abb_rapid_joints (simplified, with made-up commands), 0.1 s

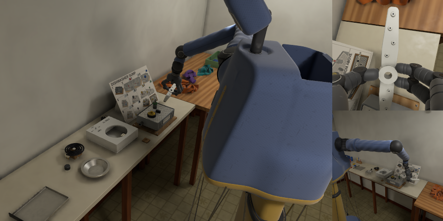R joints 71 105 -102 100 -49 -19 -83, 374 -958 139, 14 -33 -93, -95 21 -22, 29, tips 0 -27 157, 15 24 160, -15 24 159. Torso joints 924. Base. Camera 266 954 1108, 6 -86 -51, -99 -11 8
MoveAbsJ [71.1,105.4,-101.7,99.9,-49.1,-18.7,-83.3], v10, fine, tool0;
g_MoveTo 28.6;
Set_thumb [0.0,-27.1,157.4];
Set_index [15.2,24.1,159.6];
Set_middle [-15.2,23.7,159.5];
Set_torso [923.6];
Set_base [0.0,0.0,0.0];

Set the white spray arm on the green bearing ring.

MoveAbsJ [71.8,108.9,-101.7,111.0,-48.0,-30.4,-77.1], v500, fine, tool0;
g_MoveTo 14.0;
Set_thumb [0.0,-17.3,152.9];
Set_index [15.2,15.0,155.7];
Set_middle [-15.2,13.8,155.3];
Set_torso [924.8];
